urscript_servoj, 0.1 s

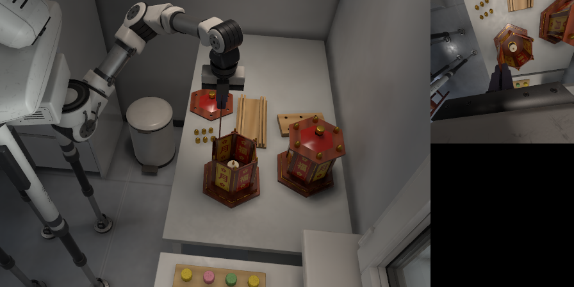R joints -51 119 66 95 57 108 41, 673 -43 343, 0 0 -100, 99 -12 0, 3. Torso joints 530. Base. Camera 564 -792 1102, 8 62 -78, 100 -9 3
servoj([-0.8905, 2.0804, 1.1568, 1.6624, 0.9978, 1.8797, 0.7165])
rq_move(249)
set_torso([0.530])
set_base([0.000, 0.000, 0.0000])

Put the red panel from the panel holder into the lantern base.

servoj([-0.8665, 2.0659, 1.1491, 1.7373, 0.9881, 1.8483, 0.6243])
rq_move(255)
